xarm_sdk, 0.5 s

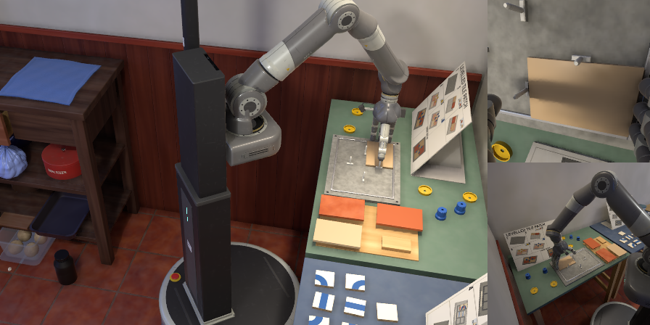R 580 -77 62, -14 -20 -97, 56 79 -25, 152, tips 0 -90 176, 30 87 178, 0 87 178, -30 88 178. Base. Camera -595 -1475 1390, 31 71 -63, 92 -40 1
arm.set_servo_cartesian([579.8, -76.9, 61.6, -165.7, 0.1, 144.5])
arm.set_gripper_position(850)
arm.move_thumb(0.0, -90.4, 175.8)
arm.move_index(30.3, 87.1, 177.9)
arm.move_middle(0.0, 87.2, 177.9)
arm.move_ring(-30.3, 88.1, 178.4)
base.move(0.0, 0.0, 0.0)

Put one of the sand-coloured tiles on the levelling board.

arm.set_servo_cartesian([577.9, -84.9, 84.4, -166.2, 0.5, 141.6])
arm.move_thumb(0.0, -92.5, 175.8)
arm.move_index(30.3, 90.0, 177.9)
arm.move_middle(0.0, 90.1, 177.8)
arm.move_ring(-30.3, 90.4, 178.3)
base.move(0.2, 0.0, 0.0)
